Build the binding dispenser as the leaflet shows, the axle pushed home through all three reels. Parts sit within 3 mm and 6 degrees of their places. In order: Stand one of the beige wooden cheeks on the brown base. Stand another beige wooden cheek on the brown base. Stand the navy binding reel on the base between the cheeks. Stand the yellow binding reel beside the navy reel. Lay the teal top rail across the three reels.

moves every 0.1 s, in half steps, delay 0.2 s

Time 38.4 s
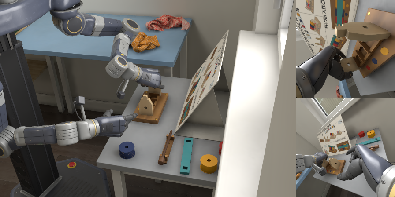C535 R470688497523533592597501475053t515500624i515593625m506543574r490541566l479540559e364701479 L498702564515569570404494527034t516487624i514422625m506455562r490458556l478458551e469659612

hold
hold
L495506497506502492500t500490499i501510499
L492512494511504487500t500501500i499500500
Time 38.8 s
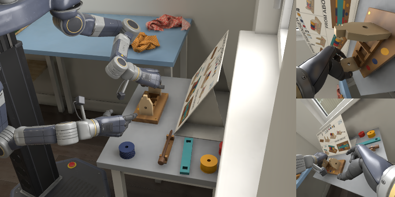C535 R470688497523533592597501475053t515500624i515593625m506543574r490541566l479540559e364701479 L498702564516569571404495527033t515487624i515422625m506455562r490457556l478458551e469659612

L494510493510502491500t500502500i500499500
L497508497t500502500i500497500
L498504500502500500500t500503500i500496500
Lt500507500i500492500m500501503r500501502l500501501
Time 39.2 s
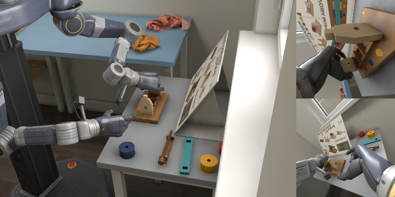C535 R470688497523533592597501475053t515500624i515593625m506543574r490541566l479540559e364701479 L498704563521563575404499528037t515490624i515420626m506455562r490457556l478458551e471660608

Lt500511500i500488500m500501507r500500504l501502505
Lt500508500m500502507r500501504l500501504
Lt500504500m500501507r500502507l501502504
R497498497 L497496497500502500500t500501500i500498500m500500505l500501504e515482494
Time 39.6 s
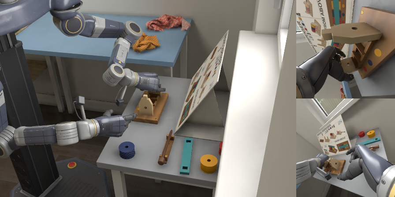C535 R470688497523533592597501475053t515500624i515593625m506543574r490541566l479540559e364701479 L498705563521562575404499528047t515496624i515412626m506456566r490458558l478459552e471661608

R490498484498500499500 L493488489r500501504l501501504e562420468
R481498472496502499500 L492476483500504500500m500499502r500500502e576394450
R470498452489504498500 L488462468500510500500e560410444
R456496430479508499500 L478454446499520502500l500500501e548424437
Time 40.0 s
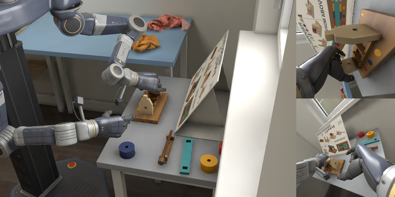C535 R469688496523534591597500475053t515500624i515593625m506543574r490541566l479540559e364701479 L497704562522563575404499529054t515501624i515406626m506457573r490460565l478461558e477653605

R444496415473510498500 L472452427497526503500e540434420
R441496410470512497500 L466460414497530503500e531452410
R442496407468512497500 L464470410497532503500e521470410
R442496407468510497500 L465478408497532503500e515460402
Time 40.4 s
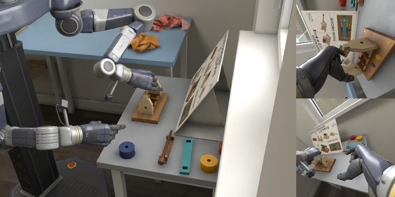C535 R459688479530548583595495469053t515500624i515593625m506543574r490541566l479540559e361701480 L493694548533564569410498544054t515501624i515406626m506456574r490460566l479461559e488635590

R443496411470510497500 L465486408497532503500e507444393
R446496412470510497500 L465492406497532503500e496440390
R453496425475508498500 L463498408497532503500e490464408
R466498446485506499500 L463502408497532503500e488492427
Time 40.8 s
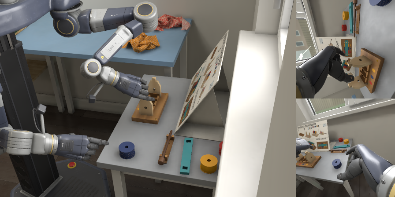C535 R447688458538565566592485463053t515500624i515593625m506543574r490541566l479540559e361702482 L486690527548566558424498565054t515501624i515406626m506456574r490460566l479461559e492626568

R481498472492504500500 L465508410497532503500e487506437
R492498492 L467512409497532503500e486508444
R498500499 L465518410497532503500e485512448
L466524412497532503500e484510450
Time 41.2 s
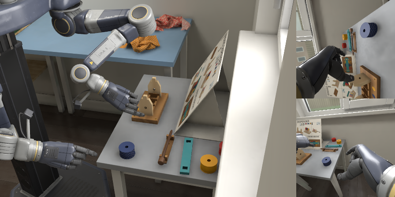C535 R441688448541571558590480461053t515500624i515593625m506543574r490541566l479540559e364701481 L479691509558568546440498580054t515501624i515406626m506456574r490460566l479461559e490622550

L467532417494532501500e487526462
Re502500500 L472540427494532501500
L478542446497526503500
L487536470499516502500
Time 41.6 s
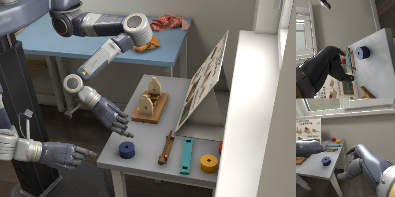C535 R441688447541571558590480461053t515500624i515593625m506543574r490541566l479540559e364702481 L472698486566570527463499593054t515501624i515406626m506456574r490460566l479461559e486625539

L493528489
L500512498498502500500
hold
R499498502
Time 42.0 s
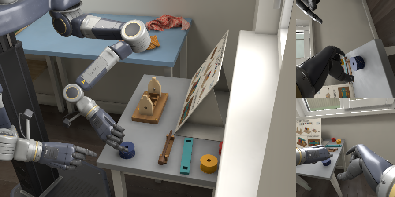C535 R441688447541571558590480461053t515500624i515593625m506543574r490541566l479540559e364701481 L469705479568571520473499596054t515501624i515406626m506456574r490460566l479461559e484630535

hold
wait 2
R501500504 L499500504
hold
hold
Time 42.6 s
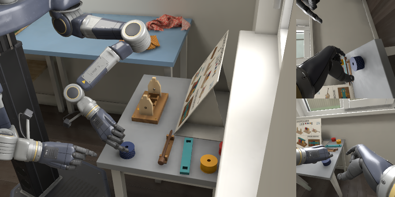C535 R441688447541571558590480461053t515500624i515593625m506543574r490541566l479540559e364701481 L470705479568571519473500596054t515501624i515406626m506456574r490460566l479461559e484630535

hold
L499520502t500495500i500504500
L499540502
L499544502t500495500
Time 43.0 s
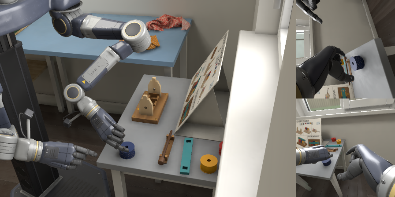C535 R441688448541571558590480461053t515500624i515593625m506543574r490541566l479540559e364701481 L470705480568571519473500596054t515501624i515406626m506456574r490460566l479461559e484630536

L500536500t500495500i500503500
L500524500t500495500i500503500
L499514502t500495500i500503500
L499506502t500496500i500504500
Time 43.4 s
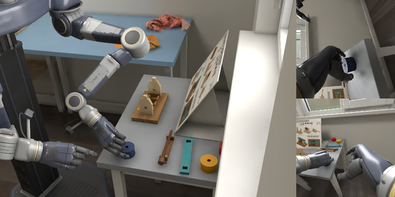C535 R441688448541571558590480461053t515500624i515593625m506543574r490541566l479540559e364701481 L470714480568571519473500596045t515494624i515411626m506456574r490460566l479461559e483636535

Lt500496500
Lt500496500i500504500
Lt500496500i500504500
Lt500497500i500504500
Lt500497500i500504500
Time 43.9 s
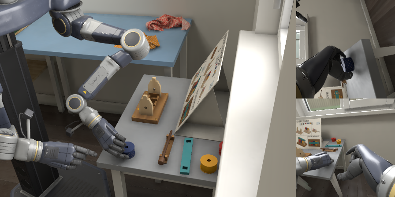C535 R441688448541571558590480461053t515500624i515593625m506543574r490541566l479540559e364701481 L470716480568571519473500596036t515488624i515416626m506456574r490460566l479461559e483638535

Lt500496500i500504500
Lt501490499i501510499m500500497r500500497l500499498
Lt501484498i502515498l501500497
Lt501485498m500500497r500500497l501499497
Lt501483498i501516498m500500497r500500497l501499498
L500496502i501516498m500500497r500500497l501500498
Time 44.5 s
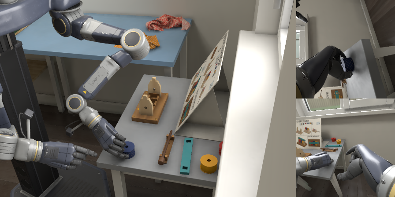C535 R441688448541571558590480461053t515500624i515593625m506543574r490541566l479540559e364701481 L470716480568571519473500596032t515485624i516420625m506456571r490460563l479461557e483638535

L500482502m500500497r500500497l500500498
L503468503499500502500t501483497m500500497r500500497l500500498e509478512
L508464506493496512500e518472531
R499498502 L513468509487490522500m500500497r500499498l500499498e525478552
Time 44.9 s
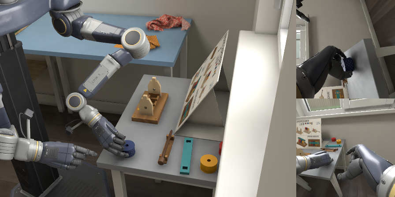C535 R441688448541571558590480461053t515500624i515593625m506543574r490541566l479540559e364701481 L470713480567571519473500596032t515485625i516420625m506456568r490460560l479460554e483637535

L518474514484488527500e527484568
L520478516482488529500m500500497r499499498l500499498e524484574
L523482517482488529500
L525486519482490529500
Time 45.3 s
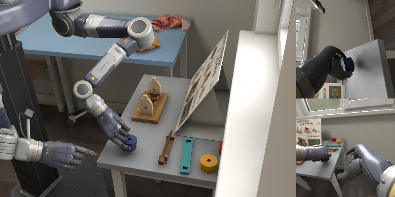C535 R441688448541571558590480461053t515500624i515593625m506543574r490541566l479540559e364701481 L473707482553583516466504594032t515485624i516420625m506456565r491459558l479459552e488632545

L525490519482490529500m500499499r500498499
L525490519482488529500
L526494520484488529500e501496578
L528496520484488529500e495496573
